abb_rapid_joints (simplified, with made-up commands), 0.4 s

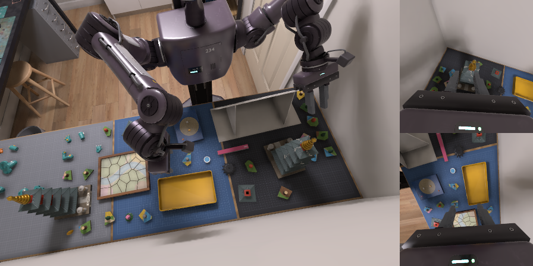R joints 149 12 -144 73 -81 64 -134, 536 -193 315, 0 3 -100, 99 -15 -1, 51. L joints 1 133 36 120 -70 17 -21, 488 292 361, 66 14 -74, 20 -98 0, 34. Torso joints 591. Base. Camera 713 -84 897, -39 1 -92, 21 97 -8
T_ROB_R: MoveAbsJ [148.6,12.3,-144.2,72.6,-80.8,64.3,-134.0], v10, fine, tool0;
T_ROB_R: g_MoveTo 51.4;
T_ROB_L: MoveAbsJ [1.4,133.1,36.1,119.9,-70.2,17.1,-21.3], v10, fine, tool0;
T_ROB_L: g_MoveTo 34.0;
Set_torso [591.2];
Set_base [0.0,0.0,0.0];

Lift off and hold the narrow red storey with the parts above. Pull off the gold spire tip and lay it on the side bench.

T_ROB_R: MoveAbsJ [141.4,24.0,-128.7,79.4,-69.2,57.8,-117.4], v200, fine, tool0;
T_ROB_L: MoveAbsJ [-4.3,134.5,36.4,117.0,-64.2,15.4,-24.0], v100, fine, tool0;
Set_base [0.0,-0.1,0.0];
